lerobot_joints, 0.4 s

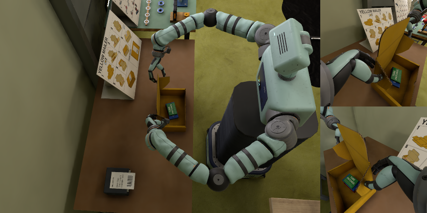R joints 72 52 -58 74 136 -68 30, 567 -108 992, -46 53 -71, 84 52 -16, 31, tips 13 17 104, 18 61 105, 4 60 105. L joints 69 53 -54 79 131 -67 35, 562 113 993, -43 -55 -71, -87 47 16, 30, tips 12 -18 104, 18 -61 105, 3 -61 105. Torso joints 252. Base. Camera 478 605 2183, 6 -42 -90, -100 -6 -4
{"right_j1.pos": 71.5, "right_j2.pos": 51.7, "right_j3.pos": -57.7, "right_j4.pos": 74.1, "right_j5.pos": 136.3, "right_j6.pos": -68.2, "right_j7.pos": 29.6, "right_grip.pos": 38, "right_thumb_x.pos": 12.7, "right_thumb_y.pos": 17.4, "right_thumb_z.pos": 104.2, "right_index_x.pos": 18.1, "right_index_y.pos": 61.1, "right_index_z.pos": 105.1, "right_middle_x.pos": 3.7, "right_middle_y.pos": 60.3, "right_middle_z.pos": 105.0, "left_j1.pos": 68.6, "left_j2.pos": 53.2, "left_j3.pos": -54.0, "left_j4.pos": 78.6, "left_j5.pos": 131.0, "left_j6.pos": -67.1, "left_j7.pos": 34.9, "left_grip.pos": 38, "left_thumb_x.pos": 12.2, "left_thumb_y.pos": -17.9, "left_thumb_z.pos": 104.3, "left_index_x.pos": 17.7, "left_index_y.pos": -60.9, "left_index_z.pos": 105.1, "left_middle_x.pos": 3.3, "left_middle_y.pos": -60.9, "left_middle_z.pos": 105.2, "t1.pos": 252.5, "forward.pos": 0.0, "left.pos": 0.0, "turn_left.pos": 0.0}

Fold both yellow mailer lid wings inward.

{"right_j1.pos": 71.5, "right_j2.pos": 52.6, "right_j3.pos": -59.0, "right_j4.pos": 78.4, "right_j5.pos": 132.3, "right_j6.pos": -63.6, "right_j7.pos": 33.8, "right_grip.pos": 36, "right_thumb_x.pos": 13.0, "right_thumb_y.pos": 17.5, "right_thumb_z.pos": 104.2, "right_index_x.pos": 17.1, "right_index_y.pos": 60.2, "right_index_z.pos": 105.1, "right_middle_x.pos": 3.7, "right_middle_y.pos": 60.4, "right_middle_z.pos": 105.0, "left_j1.pos": 68.7, "left_j2.pos": 53.8, "left_j3.pos": -55.3, "left_j4.pos": 82.3, "left_j5.pos": 126.9, "left_j6.pos": -62.9, "left_j7.pos": 39.4, "left_grip.pos": 37, "left_thumb_x.pos": 12.3, "left_thumb_y.pos": -18.0, "left_thumb_z.pos": 104.3, "left_index_x.pos": 17.7, "left_index_y.pos": -61.0, "left_index_z.pos": 105.1, "left_middle_x.pos": 3.0, "left_middle_y.pos": -61.1, "left_middle_z.pos": 105.1, "t1.pos": 252.5, "forward.pos": 0.1, "left.pos": 0.2, "turn_left.pos": 0.0}
